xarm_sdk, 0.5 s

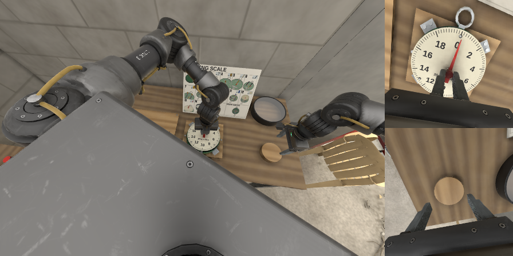R 519 -202 136, 0 0 -100, 89 45 0, 80. L 386 148 85, 1 0 -100, 53 -85 0, 17. Base. Head 34 63. Camera 103 34 725, 37 26 -89, 56 -83 0
right.set_servo_cartesian([519.5, -202.4, 136.2, 179.9, 0.1, 116.6])
right.set_gripper_position(618)
left.set_servo_cartesian([385.9, 147.6, 85.2, -180.0, -0.4, 32.2])
left.set_gripper_position(129)
base.move(0.0, 0.0, 0.0)
head.move(34.3, 63.1)

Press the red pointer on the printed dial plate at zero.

right.set_servo_cartesian([519.3, -201.3, 136.6, 179.9, 0.1, 116.6])
left.set_servo_cartesian([385.1, 149.0, 83.2, -180.1, -0.3, 31.8])
left.set_gripper_position(0)
head.move(34.3, 63.0)
